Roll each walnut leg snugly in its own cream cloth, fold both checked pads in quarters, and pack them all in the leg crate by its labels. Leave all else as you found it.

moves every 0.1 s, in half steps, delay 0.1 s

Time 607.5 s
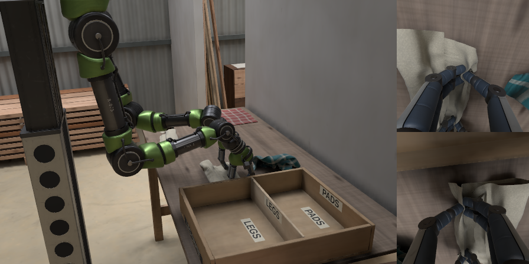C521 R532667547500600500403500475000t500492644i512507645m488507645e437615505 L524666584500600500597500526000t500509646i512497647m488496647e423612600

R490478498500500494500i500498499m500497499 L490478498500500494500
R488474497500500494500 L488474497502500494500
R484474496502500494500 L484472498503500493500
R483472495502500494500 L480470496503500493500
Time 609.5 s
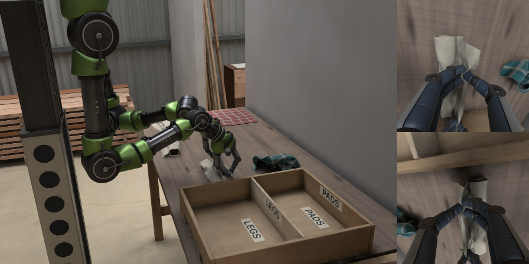C521 R521651544517599504405517476000t500492643i512506645m488507645e420616496 L511651581516599504595483526000t500509646i512497647m488496647e405616603

R494500498501500498500 L494498500501500498500
R490500498502500496500 L487498499502500496500
R484502496501500492500 L482500497503500493500
R480502496502500490500 L476502496503500488500
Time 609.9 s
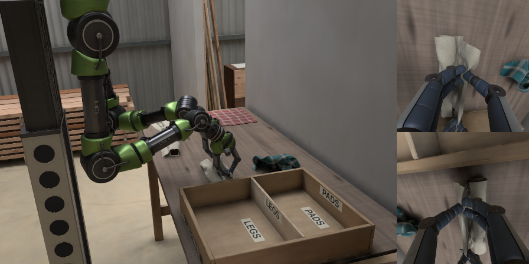C521 R520651543517598505405518476000t500492643i512506645m488507645e419616496 L510651581517598505595482526000t500509646i512497647m488496647e405616604

R476504495503500486500 L469506496503500486500
R472504495504500484500 L467506495504500484500
R471508492505500483500 L466508493504500484500
R471510492505500483500 L468510493505500483500
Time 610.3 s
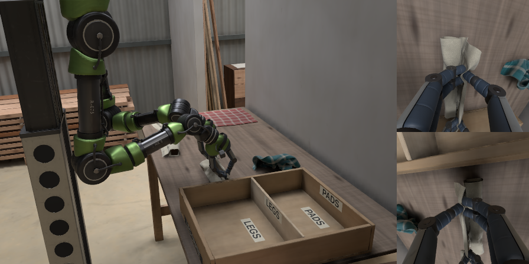C521 R517652543524597506406525476000t500492643i512506645m488507645e413615492 L506652580524597507593475525000t500509646i512497647m488496647e398616606

R471512492505500483500 L471512492505500483500
R473512493505500483500 L473514493505500483500
R475514492503502482500 L474514494505500483500
R477512493503500482500 L476514495505500483500
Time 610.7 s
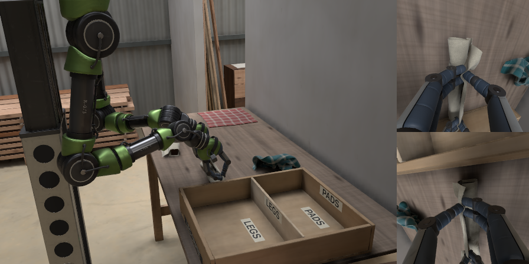C521 R513654541534594509409535477000t500492643i512506645m488507645e405613486 L502654579533594509590465525000t500509646i512497647m488496647e391616610

R477512493505500483500 L477514497505500483500
R479512494505500483500 L477514497505500483500
R479512494505500483500 L478514495505500483500
R481512494505500483500 L480512496502500484500
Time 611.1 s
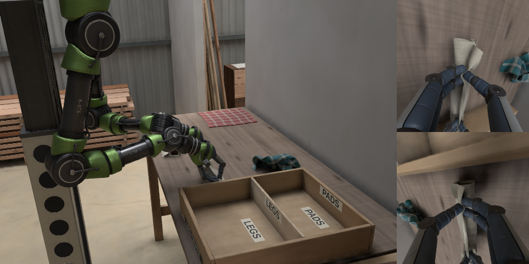C521 R509656540543590511413544479000t500492643i512506645m488507645e400610481 L498656579543590512586456524000t500509646i512497647m488496647e386615614

R481512494504500484500 L483512495502500484500
R484510496503500486500 L484508496503502486500
R486508497502500490500 L488508497503502488500
R492506499501498492500 L492506499503500493500
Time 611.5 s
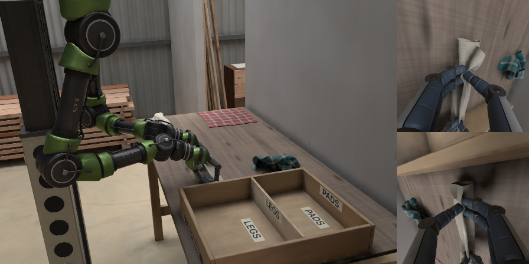C521 R507658539551585513417553480000t500492643i512506645m488507645e396608476 L496658578551585514582447522000t500509646i512497647m488496647e383614617

hold
hold
hold
hold
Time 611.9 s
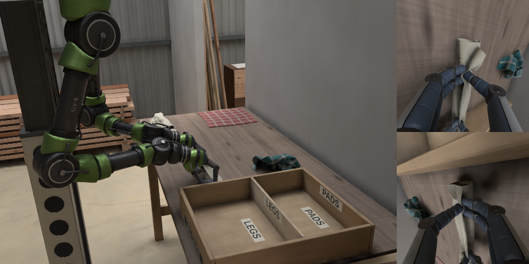C521 R506659539554583514420556479000t500492643i512506645m488507645e395607475 L495659578554583515580444522000t500509646i512497647m488496647e383614618

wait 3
R496500498 L496500500
Rt500499500i500501500m500501500 Lt500495498i500502498m500502498
R494502500t500492501i500508501m500508501 L492502499t500504499i500492499m500492499
R492502499t500488502i500513501m500512501 L492502499t500511499i500485499m500485499
R490502498t500489502i500512501m500511501 L490502498t500513500i500484500m500484500
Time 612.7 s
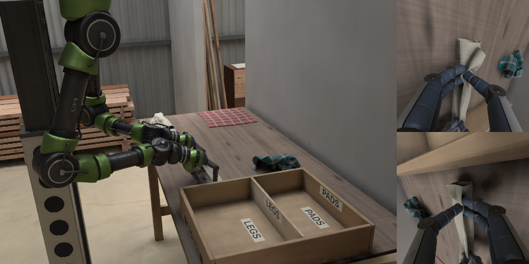C521 R506659539554583514420556479001t500490644i512508645m488509646e395607474 L494659578554583515580444522000t500509645i512495647m488495647e382614618

R488500497t500493501 L488500497i500489500m500489500
R486498497 L486498497m500495500
R486496497 L484498496t500501500m500499500
R486494497m500501500 L486494497
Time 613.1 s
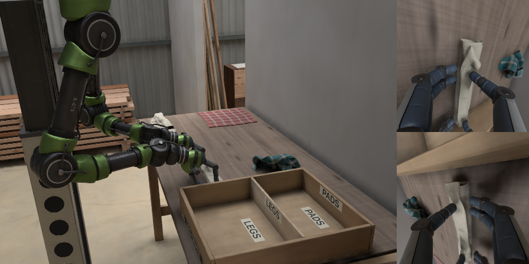C521 R504659539554583514420556479023t500479646i512520646m488519647e395606473 L493659577554583515580444522024t500521645i512480646m488480646e382614619

R486490497499502502500 L486492497499500502500
R489486495499502508500 L488486497497500507500
R490480498497500514500 L490480498497500514500
R492474499496500516500 L494474500495500517500
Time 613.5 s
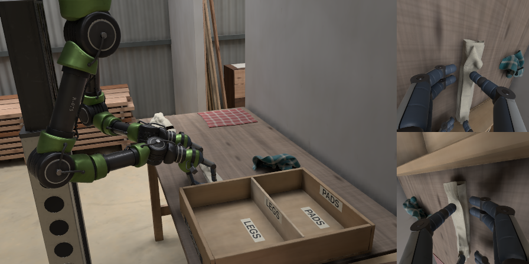C521 R502658538553584513419555480024t500479646i512520646m488520647e394605471 L490658577553584514581446522024t500521645i512480646m488480646e381614620

R493472501496500516500 L496472500495500517500
R496474500497500514500 L497474501497500514500
R497480501497498512500 L497478501498500510500
R497488501
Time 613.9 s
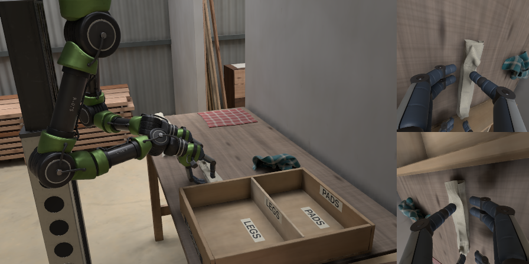C521 R501654538545588511414547479024t500479646i512520646m488520647e394606473 L489654577545589512586454523024t500521645i512480646m488480646e382614619

hold
hold
hold
hold
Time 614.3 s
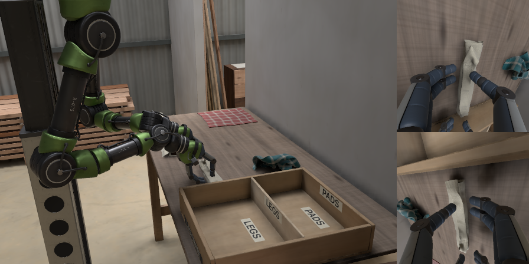C521 R500652538542590511413544478024t500479646i512520646m488520647e394606474 L489652577542590512587456524024t500521645i512480646m488480646e382614618

R499498502499500502500t500492500i500508500m500508500 L502498501499500502500t500509500i500491500m500491500
R501496503498502506500t500487500i500513500m500513500 L504498502498500506500t500513500i500487500m500487500
R504496506496502509500 L506496502496500509500
R507494509497500512500 L510496502495500513500
R510496513496500516500 L512494503496500516500
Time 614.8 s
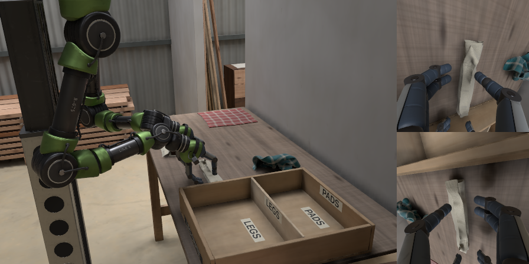C521 R500652538540591510412541478045t500468646i512530647m488530647e395607475 L490652577540591511588459524046t500532646i512469646m488470647e383614617

R510496513496500520500 L514494503494500519500
R511496515495500522500 L514496503495500522500
R511496515495500524500 L516496504494500521500
R511498515493500523500 L515498506495500522500
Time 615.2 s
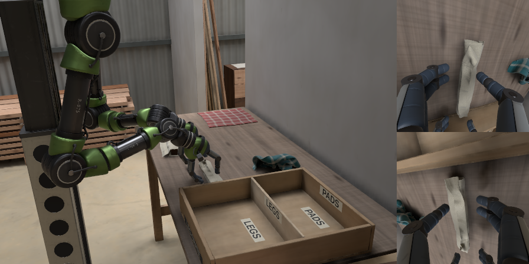C521 R502652540531595508408532477050t500466646i512533647m488533647e400610480 L492651577530595508592469525050t500534646i512467646m488467646e386615613

R511498515493500523500 L516498504494500521500
R511500515495500522500 L516500504494500521500
R513502516495500522500 L516502504494500521500
R513506516495500522500 L516504504494500521500
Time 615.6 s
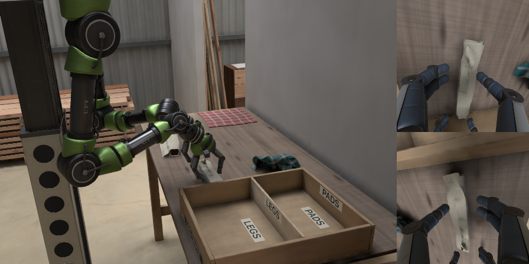C521 R504652543518598504405518476050t500466646i512533647m488533647e408613486 L494651578518598505595481526050t500534646i512467646m488467646e392616609

R514508514495500522500 L515508506495500522500
R510512513494500521500 L511510505495500522500
R505516509494500519500 L508514501494500519500
R502522505496500516500 L504520502496500516500
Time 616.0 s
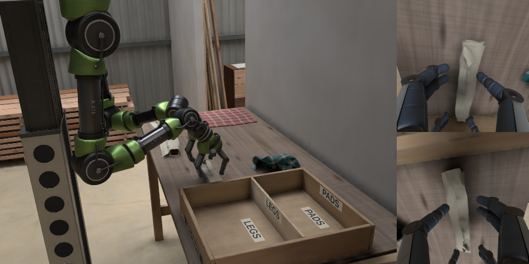C521 R506653545505600501403505476050t500466646i512533647m488533647e416615493 L497653579505600502596494526050t500534646i512467646m488467646e399616606

R498528504498500510500 L500526500495500511500
R499528502500500506500 L499528502
R497524501498500504500 L500522500498500504500
L500514500
